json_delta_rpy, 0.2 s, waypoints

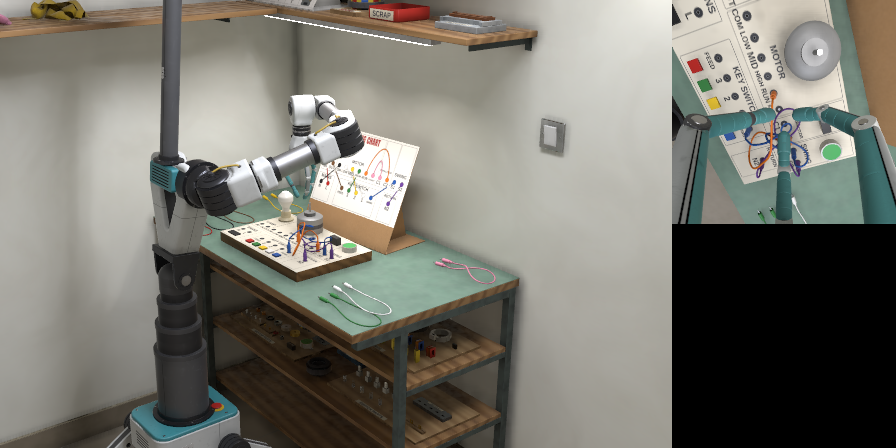R 494 22 1018, 1 0 -100, 67 -74 1, 23, tips 0 -18 200, 15 9 200, -15 9 200. Base. Camera -1145 -2285 1935, 57 75 -34, 79 -61 0

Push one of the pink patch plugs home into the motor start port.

{"arm": {"position": {"x": 2.8, "y": -1.2, "z": -1.9}, "rotation": {"roll": 0.0, "pitch": 0.2, "yaw": 0.0}, "thumb": {"thumb_x": 0.0, "thumb_y": 0.4, "thumb_z": 0.1}, "index": {"index_x": 0.1, "index_y": 0.1, "index_z": 0.0}, "middle": {"middle_x": -0.1, "middle_y": -0.1, "middle_z": 0.1}}, "base": {"forward": 19.3, "left": -0.6, "turn_left": -0.2}}
